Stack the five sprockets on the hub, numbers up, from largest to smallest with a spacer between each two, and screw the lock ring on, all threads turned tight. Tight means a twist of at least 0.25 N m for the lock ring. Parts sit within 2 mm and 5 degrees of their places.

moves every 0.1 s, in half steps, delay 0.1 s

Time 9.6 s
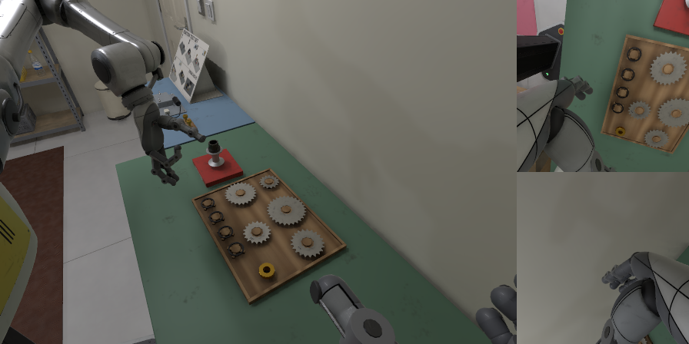C540 R524537266489503599595531510104t509490633i525612635m507613635r489613631e448537148 L462592376587540472546414522104t511495634i525357612m507357612r489459597e366522441

L562428463405460494500r500504492e490582518
L573432495410454497500r500504493e498588518
L579446521414450500500r500504494e505586515
L582468544421448504500t500501500e509578512
L580494562429446512500e519576508
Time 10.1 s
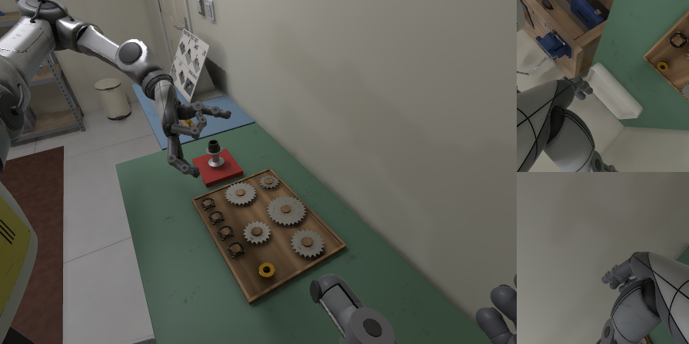C540 R524537266489503599595531509104t509490633i525612635m507613635r489613631e448537148 L480576373597522486521462590104t511495634i525357612m507357612r489466586e366538445

L572522568438446518500e518574510
L562548568447448525500
L551574563453450532500
L539586552459456536500e530556503
L524598537466462539500e533548501
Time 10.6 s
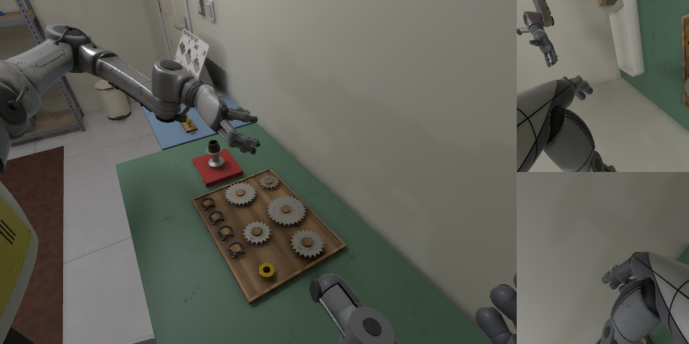C540 R524537266489503599595531509104t509490633i525612635m507613635r489613631e448537148 L497588390588544514479511597104t511495634i525357612m507357612r489467585e371554447

L511602523472468541500e531540501
L501598513478474540500e533534500
L493592504483480537500
L488582499486484534500
L485568494489488530500e525514500
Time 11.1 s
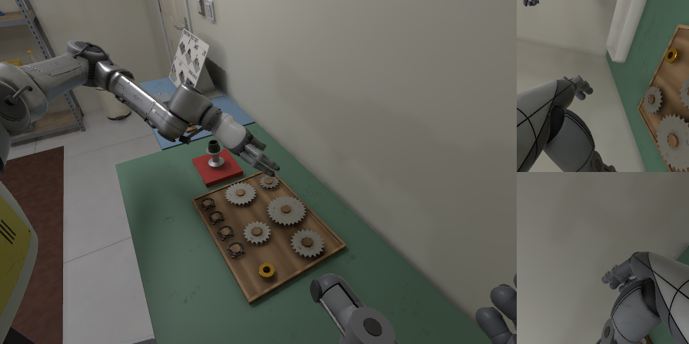C540 R524537266489503599595531509104t509490633i525612635m507613635r489613631e448537148 L498614395563575520451518585104t511495634i525357612m507357612r489467585e379564447

L485552492490492524500e521514499
L485538492493494519500
L491522496497496512500
L495510497499498506500
hold
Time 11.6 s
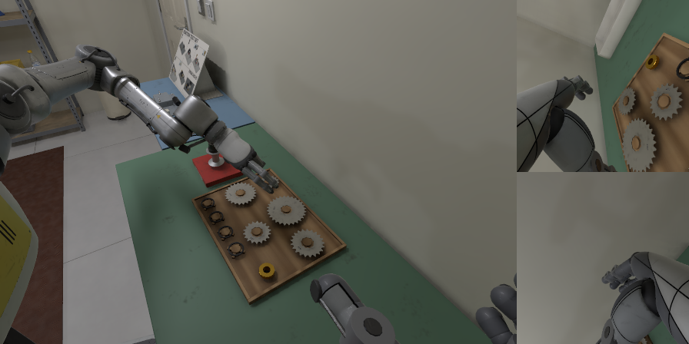C540 R524537266489503599595531509104t509490633i525612635m507613635r489613631e448537148 L495626394549585519443514581104t511495634i525357612m507357612r489467585e383567447

hold
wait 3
L496496499
hold
hold
L498500500500500502500
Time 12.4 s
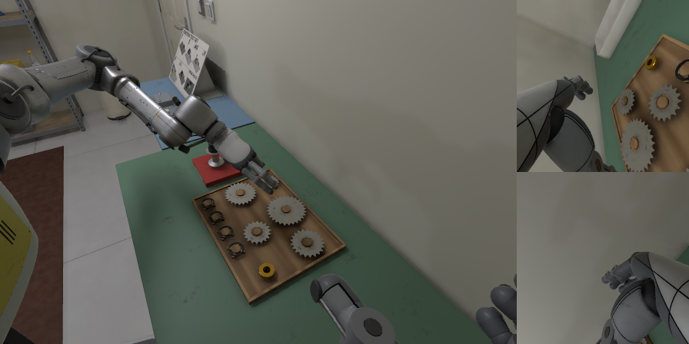C540 R524537266489503599595531510104t509490633i525612635m507613635r489613631e448537148 L495626394548586519443514581104t511495634i525357612m507357612r489467585e383567447

L506508501498500508500
L516516504499500514500
L525518506499498522500
L533518508497498530500
L539516509496498536500
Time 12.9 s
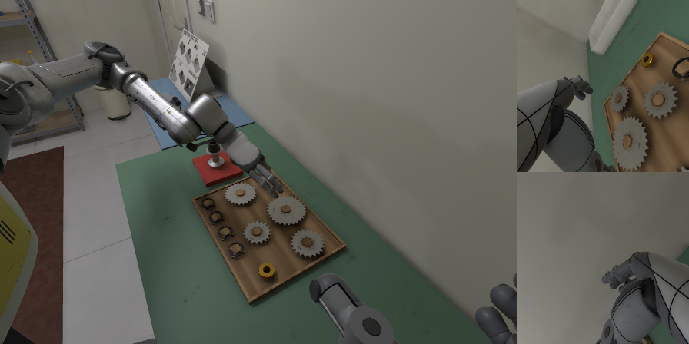C540 R524537266489503599595531509104t509490633i525612635m507613635r489613631e448537148 L498630395537591518441508580104t511495634i525357612m507357612r489467585e390565447

L541518510497498538500
L543524510497498540500
L541532510497498540500
L537544509496498536500
L533554508497498532500
